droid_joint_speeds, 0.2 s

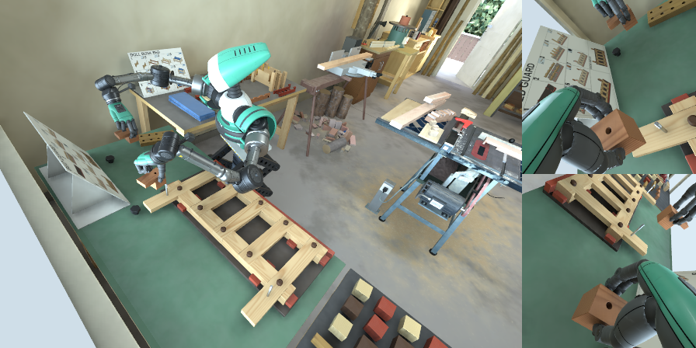R joints 111 36 -86 73 127 -85 -66, 562 -98 146, 0 0 -100, -26 97 0, 39, tips 15 19 124, 24 73 126, 6 73 125, -10 42 56, -22 42 51. L joints 82 52 -32 83 96 -99 -38, 559 288 200, 1 0 -100, -40 92 -1, 38, tips 15 -22 124, 24 -75 125, 6 -75 125, -10 -43 56, -22 -42 50. Torso joints 162. Base. Camera 703 1003 849, -51 -57 -65, -82 55 16

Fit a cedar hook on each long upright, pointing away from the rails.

[0.12, -0.19, 0.11, 0.14, -0.03, 0.07, 0.41, 0.75, 0.000, -0.001, 0.005, 0.001, -0.006, -0.005, 0.000, 0.000, 0.000, 0.000, 0.000, 0.000, 0.000, 0.000, 0.000, 0.00, 0.00, 0.00, 0.00, 0.00, 0.00, 0.00, 0.76, 0.000, 0.000, 0.000, 0.000, 0.000, 0.000, 0.000, 0.000, 0.000, 0.000, 0.000, 0.000, 0.000, 0.000, 0.000, 0.000, 0.000, 0.000, 0.00]
